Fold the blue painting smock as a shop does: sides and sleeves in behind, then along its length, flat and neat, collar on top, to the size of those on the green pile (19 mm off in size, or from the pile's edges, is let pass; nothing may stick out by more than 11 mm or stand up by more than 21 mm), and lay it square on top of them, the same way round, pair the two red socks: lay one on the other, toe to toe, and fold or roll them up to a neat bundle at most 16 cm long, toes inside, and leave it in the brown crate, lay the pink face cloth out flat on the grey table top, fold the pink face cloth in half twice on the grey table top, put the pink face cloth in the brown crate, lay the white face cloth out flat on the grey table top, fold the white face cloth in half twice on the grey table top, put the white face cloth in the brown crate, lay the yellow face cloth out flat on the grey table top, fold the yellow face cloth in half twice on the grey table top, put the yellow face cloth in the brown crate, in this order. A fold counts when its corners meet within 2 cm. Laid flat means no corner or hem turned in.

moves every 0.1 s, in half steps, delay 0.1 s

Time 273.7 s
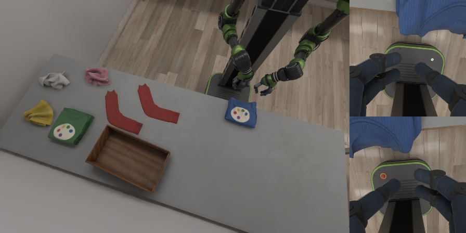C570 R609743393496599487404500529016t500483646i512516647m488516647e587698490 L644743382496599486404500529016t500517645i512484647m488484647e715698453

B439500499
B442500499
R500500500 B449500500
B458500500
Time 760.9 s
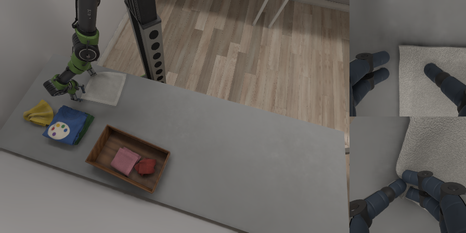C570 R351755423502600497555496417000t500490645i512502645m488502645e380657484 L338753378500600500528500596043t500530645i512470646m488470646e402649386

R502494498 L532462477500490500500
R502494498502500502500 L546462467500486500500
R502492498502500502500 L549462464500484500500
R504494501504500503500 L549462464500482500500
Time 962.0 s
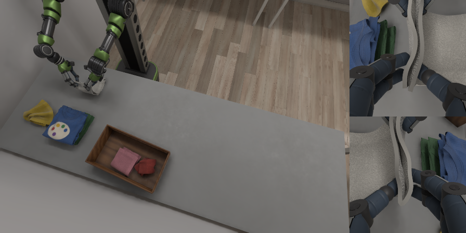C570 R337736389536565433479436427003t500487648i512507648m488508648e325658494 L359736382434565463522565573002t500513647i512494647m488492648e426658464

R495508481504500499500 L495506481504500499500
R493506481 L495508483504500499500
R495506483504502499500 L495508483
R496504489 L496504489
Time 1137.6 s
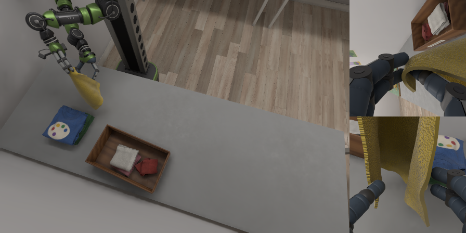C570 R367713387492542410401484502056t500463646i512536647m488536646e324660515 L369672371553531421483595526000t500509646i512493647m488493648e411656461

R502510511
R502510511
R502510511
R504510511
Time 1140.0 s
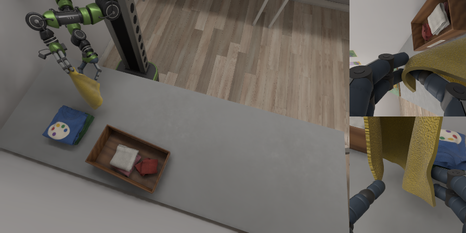C570 R368718391492542410401485502056t500463646i512536647m488536646e324660516 L369672371553531421483595526000t500509646i512493647m488493648e411656461

hold
hold
hold
hold
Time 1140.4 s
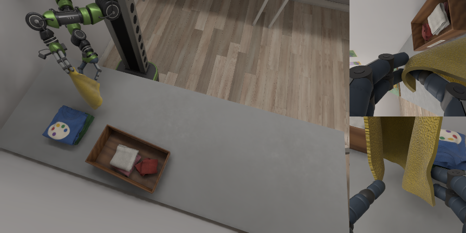C570 R368718391492542410401485502056t500463646i512536647m488536646e324660516 L369672371553531421483595526000t500509646i512493647m488493648e411656461

hold
hold
hold
hold
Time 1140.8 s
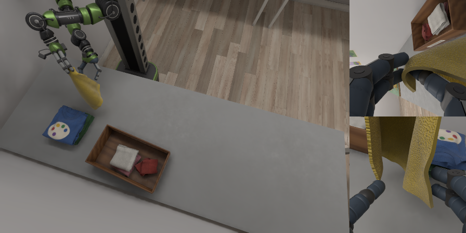C570 R368718391492542410401485502056t500463646i512536647m488536646e324660516 L369672371553531421483595526000t500509646i512493647m488493648e411656461

Rt500501500i500499500m500499500
R500498502t500505500i500495500m500495500
R496498501
R494498501t500505500i500495500m500495500
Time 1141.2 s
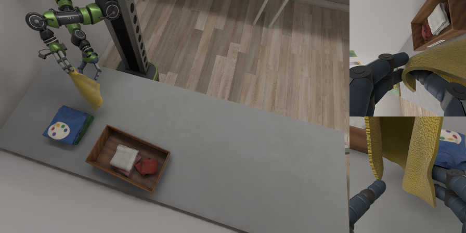C570 R368718391492542410401484502052t500465646i512534647m488534646e324660516 L369672371553531421483595526000t500509646i512493647m488493648e411656461

R493498503t500505500i500495500m500495500
R493496503t500505500i500495500m500495500
R493496503t500505500i500495500m500495500
R492498501t500505500i500495500m500495500
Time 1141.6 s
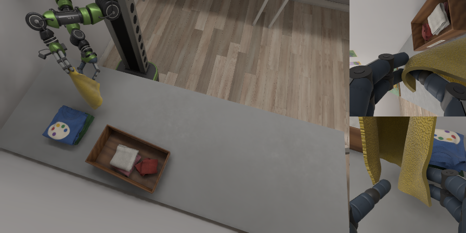C570 R367717391492542410401485502040t500471646i512528647m488528647e324660516 L369672371553531421483595526000t500509646i512493647m488493648e411656461

R492498501t500505500i500495500m500495500
R494498501t500505500i500495500m500495500
R494496501t500505500i500495500m500495500
R494496501t500505500i500495500m500495500
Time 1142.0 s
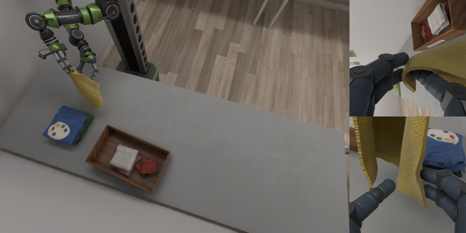C570 R365717391492542410401484502029t500477646i512523647m488523646e324660517 L369672371553531421483595526000t500509646i512493647m488493648e411656461

R494496501t500505500i500495500m500495500
R493498503t500505500i500495500m500495500
R493498503t500505500i500495500m500495500
R494498501t500505500i500495500m500495500
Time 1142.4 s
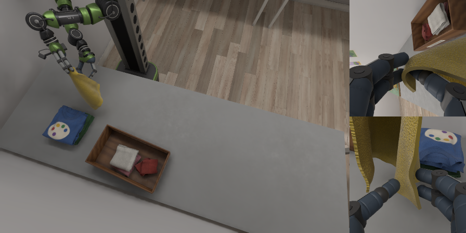C570 R364717391492542410401485502018t500482646i512517647m488517647e323660517 L369672371553531421483595526000t500509646i512493647m488493648e411656461

R494496501t500505500i500495500m500495500
Rt500505500i500495500m500495500
Rt500505500i500495500m500495500
Rt500505500i500495500m500495500
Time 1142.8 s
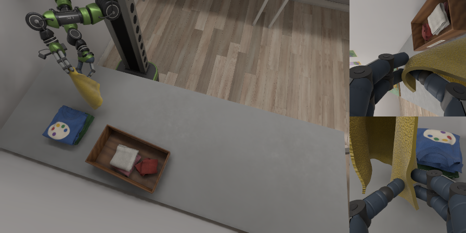C570 R363716391492542410401484502006t500488646i512512647m488512647e323660518 L369672371553531421483595526000t500509646i512493647m488493648e411656461

Rt500505500i500495500m500495500
Rt500506500i500494500m500495500
Rt500506500i500494500m500494500
Rt500502499i500493499m500493499
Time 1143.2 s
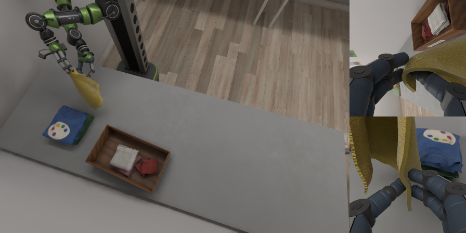C570 R363716391492542410401484502000t500491647i512509648m488508648e323660518 L369672371553531421483595526000t500509646i512493647m488493648e411656461

Ri500491498m500492498
Rt500509496i500492497m500494497
Rt500517493i500489495m500490495
Rt500523489i500486492m500486493
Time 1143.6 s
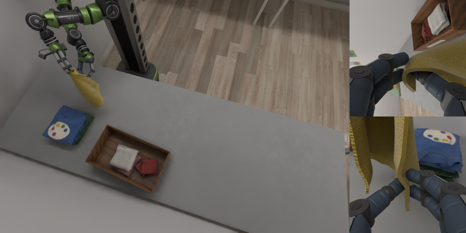C570 R363716391492542410401485502000t500490647i512506648m488506648e323660518 L369672371553531421483595526000t500509646i512493647m488493648e411656461

Ri500484492m500485493
hold
hold
R495498503501496506500 L503500505502512502500
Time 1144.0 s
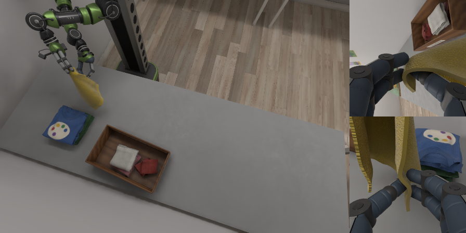C570 R363716391492542410401485502000t500491647i512507648m488506648e323660518 L369672371553531421483595526000t500509646i512493647m488493648e411656461

R489498506502492513500 L505502507504524503500
R485496507501490516500 L507502509505532505500
R485496507501490518500 L507502507505536505500
R486496508501490518500 L507502507505536505500
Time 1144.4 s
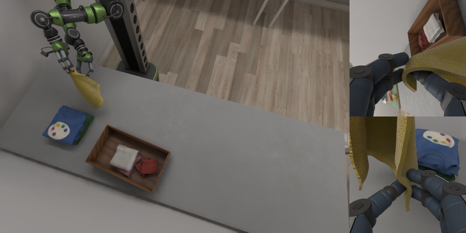C570 R360716391493542410403477497000t500492647i512507648m488506648e323659519 L369673372540534415485594531000t500509646i512493647m488493648e415657464

R485496507503490519500 L507504505506536503500
R481494507503490519500 L507504507508536503500
R478494508501490518500 L507504505507536505500
R476494510501490518500 L505504507507534505500
